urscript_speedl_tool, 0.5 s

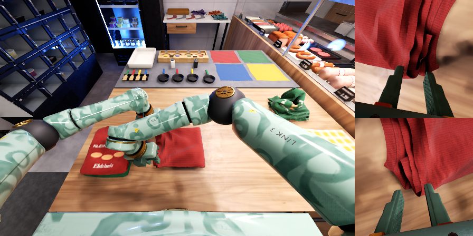R -100 499 165, 26 96 0, 96 -26 -1, 31. L -97 505 329, 28 96 -1, -96 28 -1, 30. Base. Head 0 52. Camera 1351, 0 78 62, 100 0 0

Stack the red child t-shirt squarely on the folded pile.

speedl(in_tool([0.005, 0.047, -0.086, 0.44, -0.01, 0.00]), a=5) # right
rq_move(184) # right
speedl(in_tool([-0.004, -0.047, -0.085, -0.43, 0.00, 0.01]), a=5) # left
rq_move(186) # left
set_base([0.000, 0.000, 0.000])
set_head([0.00, 0.00])
